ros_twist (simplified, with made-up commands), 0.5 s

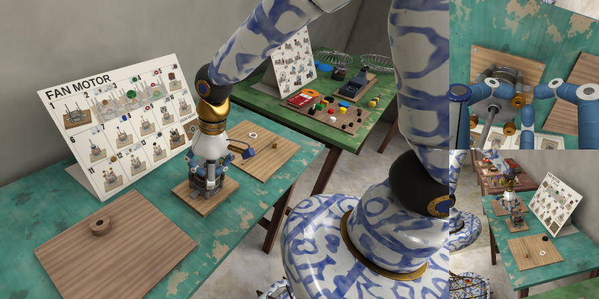R 414 166 97, 0 0 -100, 8 100 0, 25, tips 0 -22 132, 19 11 133, -12 13 130. Base. Camera 65 449 542, 58 -54 -62, -64 -77 8

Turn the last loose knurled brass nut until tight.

twist: {linear: {x: -0.036, y: -0.047, z: -0.001}, angular: {x: 0.00, y: 0.00, z: 0.00}}
gripper: {position: 0.028}
thumb: {thumb_x: 0.000, thumb_y: 0.000, thumb_z: 0.000}
index: {index_x: 0.000, index_y: 0.000, index_z: 0.000}
middle: {middle_x: -0.004, middle_y: -0.004, middle_z: 0.000}
cmd_vel: {linear: {x: 0.001, y: 0.000}, angular: {z: -0.002}}
